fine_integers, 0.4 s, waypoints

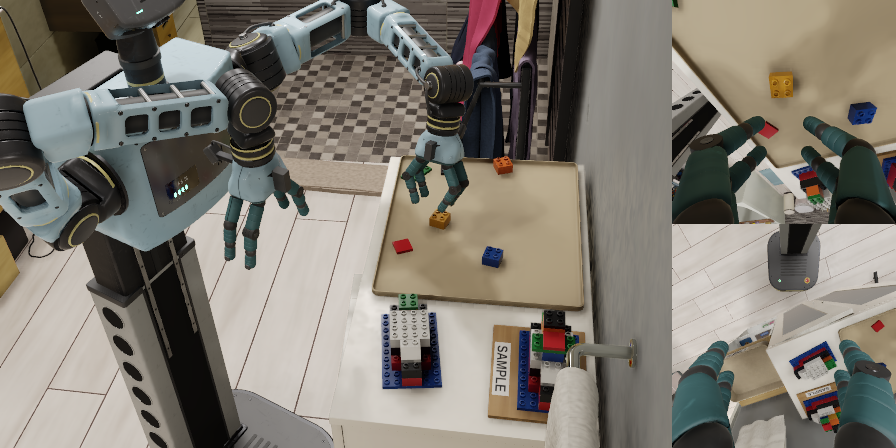R 338 -84 285, 0 0 -100, 0 100 0, 112, tips 19 -66 131, 19 66 131, -19 66 131, -19 -66 131. L 401 307 91, 1 -27 -96, 100 0 1, 39, tips 19 27 131, 19 -28 131, -19 -27 131, -19 28 131. Base. Camera 984 -759 1062, -47 61 -64, 83 55 -8
33785,-8353,28496,-4,-31394,9,11170,1858,-6585,13116,1857,6569,13122,-1857,6569,13122,-1857,-6569,13122,40136,30671,9127,20742,20699,-2779,3873,1880,2742,13120,1857,-2752,13105,-1857,-2736,13117,-1857,2759,13137,0,0,0

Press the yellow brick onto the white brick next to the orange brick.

33808,-8392,28475,-5,-31406,5,11170,1858,-6583,13117,1857,6567,13123,-1857,6567,13123,-1857,-6567,13123,39640,32218,5508,20570,20960,-2708,3909,1885,2748,13117,1857,-2789,13095,-1857,-2729,13122,-1857,2770,13131,0,5,4
